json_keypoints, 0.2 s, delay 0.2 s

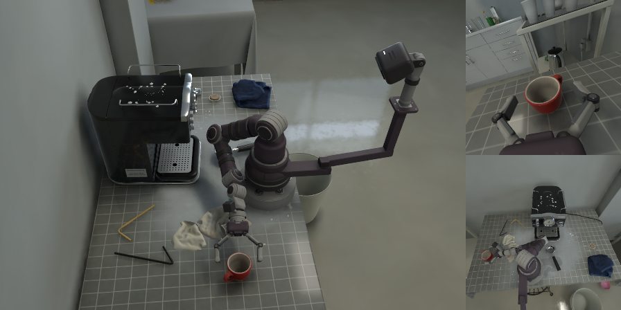R -276 108 51, -96 5 -29, 5 100 0, 92. Camera -843 165 1001, 70 -5 -71, -8 -100 0
{"arm": {"points": [-161.2, 102.3, 86.2, -278.7, 52.4, 51.2, -272.9, 164.3, 51.3]}}

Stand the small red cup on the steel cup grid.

{"arm": {"points": [-161.2, 102.3, 86.3, -277.6, 74.9, 51.3, -274.1, 141.8, 51.4]}}
